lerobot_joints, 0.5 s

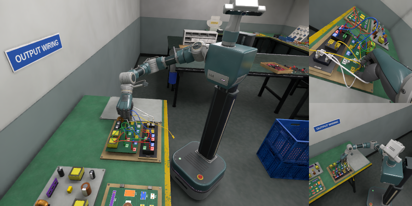R joints 48 51 -49 93 80 -59 -12, 582 -165 859, -4 13 -99, 74 67 6, 1, tips 15 34 124, 16 57 124, 7 43 72, -10 41 63, -21 39 58. Torso joints 654. Base. Camera 942 457 1425, -55 -64 -54, -78 62 5
{"j1.pos": 48.2, "j2.pos": 50.6, "j3.pos": -48.6, "j4.pos": 92.9, "j5.pos": 79.9, "j6.pos": -59.1, "j7.pos": -12.2, "grip.pos": 1, "thumb_x.pos": 15.3, "thumb_y.pos": 34.2, "thumb_z.pos": 124.3, "index_x.pos": 16.4, "index_y.pos": 57.2, "index_z.pos": 124.5, "middle_x.pos": 6.6, "middle_y.pos": 43.3, "middle_z.pos": 72.3, "ring_x.pos": -10.3, "ring_y.pos": 41.0, "ring_z.pos": 62.8, "little_x.pos": -21.2, "little_y.pos": 39.1, "little_z.pos": 58.3, "t1.pos": 654.0, "forward.pos": 0.0, "left.pos": 0.0, "turn_left.pos": 0.0}

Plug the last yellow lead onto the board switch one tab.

{"j1.pos": 49.0, "j2.pos": 51.3, "j3.pos": -48.2, "j4.pos": 95.1, "j5.pos": 79.7, "j6.pos": -60.3, "j7.pos": -9.9, "grip.pos": 9, "thumb_x.pos": 14.5, "thumb_y.pos": 31.0, "thumb_z.pos": 125.0, "index_x.pos": 14.2, "index_y.pos": 64.0, "index_z.pos": 126.0, "middle_x.pos": 5.9, "middle_y.pos": 44.2, "middle_z.pos": 75.9, "ring_x.pos": -10.2, "ring_y.pos": 40.7, "ring_z.pos": 65.8, "little_x.pos": -20.7, "little_y.pos": 39.1, "little_z.pos": 58.8, "t1.pos": 654.3, "forward.pos": 0.0, "left.pos": 0.0, "turn_left.pos": 0.0}
